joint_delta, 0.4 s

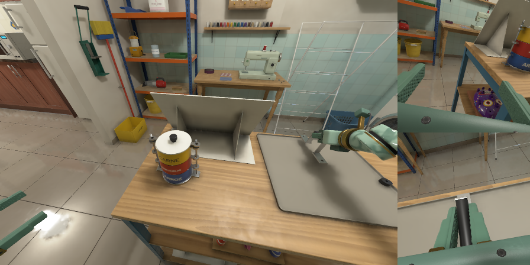R joints 118 46 -124 80 -130 24 50, 761 -320 96, 81 14 -57, 17 -99 1, 17. L joints -42 4 69 118 -63 72 -107, 222 503 76, 99 -15 -7, -15 -99 -2, 110. Torso joints 201. Base. Head 18 38. Camera 211 26 446, 75 24 -62, 30 -95 0

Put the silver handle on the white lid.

R578559509674554532386483 L500500499499499500499500 B500500500
